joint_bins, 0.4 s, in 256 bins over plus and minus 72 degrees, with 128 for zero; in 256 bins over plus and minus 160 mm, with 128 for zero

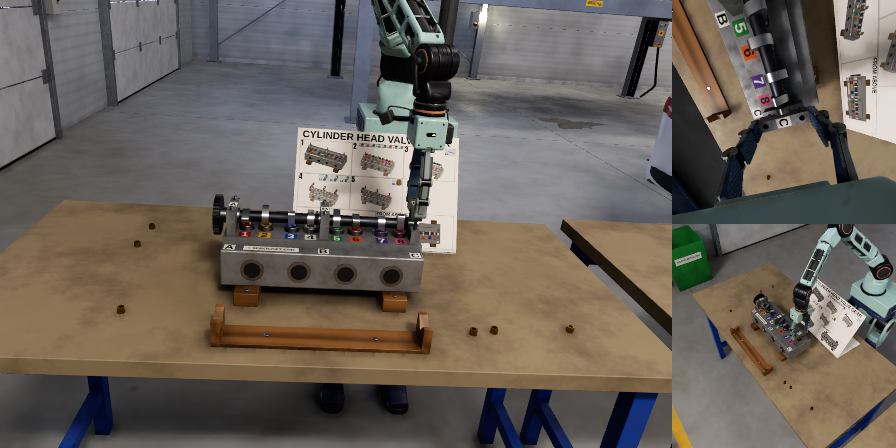R joints 33 44 42 94 -35 55 -68, 559 -38 1004, 0 0 -100, -100 2 0, 79. Torso joints 446. Base. Camera 1587 -290 1387, -92 8 -39, 5 100 7

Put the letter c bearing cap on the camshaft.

127 129 127 129 127 126 129 102 128 128 128 128
